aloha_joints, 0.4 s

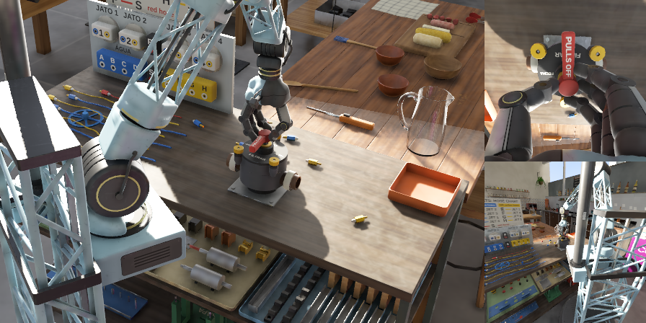R joints 10 27 40 117 -25 44 -75, 580 212 1006, 0 -1 -100, -50 86 -1, 29, tips 0 -21 174, 30 20 176, 0 31 178, -30 9 173. Torso joints 519. Base. Camera -321 -1158 2010, 43 71 -56, 87 -50 4
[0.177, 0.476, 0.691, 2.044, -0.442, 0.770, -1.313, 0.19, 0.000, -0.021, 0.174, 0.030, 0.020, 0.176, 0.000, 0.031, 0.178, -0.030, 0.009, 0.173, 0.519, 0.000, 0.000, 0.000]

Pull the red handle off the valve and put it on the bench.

[0.191, 0.453, 0.707, 2.035, -0.419, 0.799, -1.332, 0.09, 0.000, 0.003, 0.162, 0.030, 0.007, 0.172, 0.000, 0.003, 0.170, -0.030, 0.008, 0.172, 0.519, 0.000, 0.000, 0.000]
